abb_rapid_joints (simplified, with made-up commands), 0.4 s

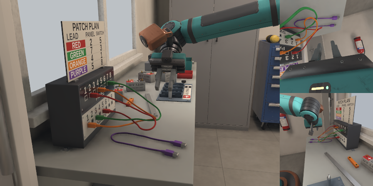R joints 21 -11 114 49 89 -107, 541 -1 156, 13 75 -65, -99 17 -1, 30. Camera 526 750 349, 11 -95 -27, -99 -11 -2
MoveAbsJ [20.6,-10.6,113.8,48.6,89.3,-107.4], v10, fine, tool0;
g_MoveTo 29.7;

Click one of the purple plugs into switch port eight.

MoveAbsJ [16.0,-7.1,111.0,43.3,99.9,-118.2], v80, fine, tool0;
